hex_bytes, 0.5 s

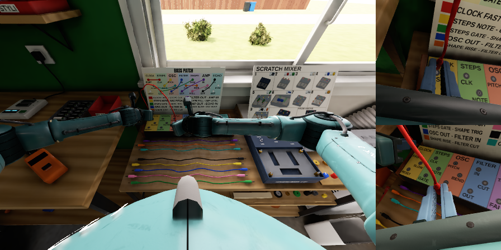R -50 413 410, -46 60 65, 82 0 57, 9. L -213 455 527, 6 60 80, 100 0 -7, 9. Base. Head 0 46. Camera 559, 0 72 70, 100 0 0

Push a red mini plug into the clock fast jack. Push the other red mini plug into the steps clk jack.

800800800800800800FFF7A781A84C80880180CFFB800800800800800
